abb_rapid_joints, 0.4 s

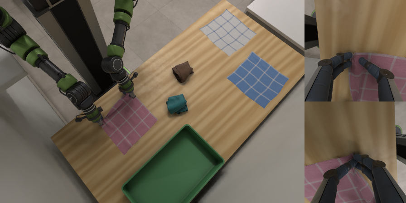R joints -9 -27 97 -24 -34 -143, 319 -207 797, 0 0 -100, -98 20 0, 0, tips 0 -4 145, 12 5 147, -12 4 147. L joints -54 -12 86 142 58 74, 307 -1 797, -3 -1 -100, 100 6 -3, 15, tips 0 17 146, 12 -16 147, -12 -15 147. Torso joints 784. Base. Camera 675 -167 1750, -24 23 -94, 68 74 1
T_ROB_R: MoveAbsJ [-9.3,-27.0,96.6,-24.2,-33.8,-143.2], vmax, fine, tool0;
T_ROB_R: g_MoveTo 0.0;
T_ROB_R: Set_thumb [0.0,-4.1,145.1];
T_ROB_R: Set_index [11.5,4.8,147.1];
T_ROB_R: Set_middle [-11.5,4.3,147.1];
T_ROB_L: MoveAbsJ [-54.1,-12.1,86.3,141.9,57.6,73.8], vmax, fine, tool0;
T_ROB_L: g_MoveTo 15.1;
T_ROB_L: Set_thumb [0.0,16.8,145.5];
T_ROB_L: Set_index [11.5,-15.5,146.8];
T_ROB_L: Set_middle [-11.5,-15.3,146.6];
Set_torso [784.2];
Set_base [0.0,0.0,0.0];

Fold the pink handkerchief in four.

T_ROB_R: MoveAbsJ [-9.2,-26.9,96.3,-24.2,-33.6,-143.3], vmax, fine, tool0;
T_ROB_R: Set_thumb [0.0,20.5,129.8];
T_ROB_R: Set_index [11.5,-16.5,135.6];
T_ROB_R: Set_middle [-11.5,-16.7,135.6];
T_ROB_L: MoveAbsJ [-51.7,-11.0,85.2,145.5,57.0,69.9], vmax, fine, tool0;
T_ROB_L: g_MoveTo 0.5;
T_ROB_L: Set_thumb [0.0,9.3,145.5];
T_ROB_L: Set_index [11.5,-7.1,146.8];
T_ROB_L: Set_middle [-11.5,-7.5,146.6];
Set_base [-0.1,0.0,0.0];
